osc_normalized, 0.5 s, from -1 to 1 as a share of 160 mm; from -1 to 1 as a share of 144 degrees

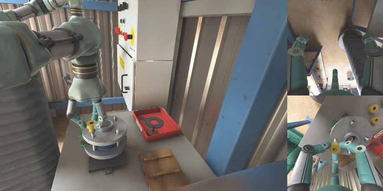R 318 -390 183, 0 0 -100, 99 -10 0, 26, tips 0 -20 146, 17 11 146, -19 11 146. L 438 220 329, 0 0 -100, 21 -98 0, 142, tips 0 82 147, 71 -41 147, -71 -41 147. Base. Camera 235 -782 462, 51 74 -43, 84 -54 5

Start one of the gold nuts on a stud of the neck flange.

[0.004, -0.001, -0.104, 0.000, 0.000, 0.000, 0.85, 0.000, 0.000, 0.000, 0.000, 0.000, 0.000, 0.000, 0.000, 0.000, 0.000, 0.000, 0.000, 0.000, 0.000, 0.000, -1.00, 0.000, 0.000, 0.000, 0.000, 0.000, 0.000, 0.000, 0.000, 0.000, 0.000, 0.000, 0.000]
